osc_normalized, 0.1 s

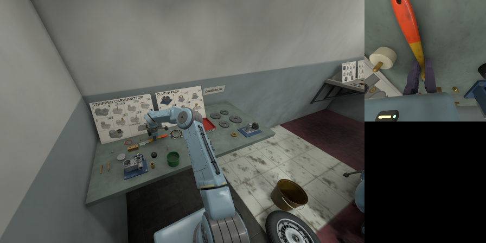R 700 91 818, 1 2 -100, -99 -11 -1, 11. Camera 20 151 1467, 74 -31 -60, -38 -92 0

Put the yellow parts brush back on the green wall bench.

[-0.002, -0.001, -0.005, 0.000, 0.000, 0.000, 1.00]
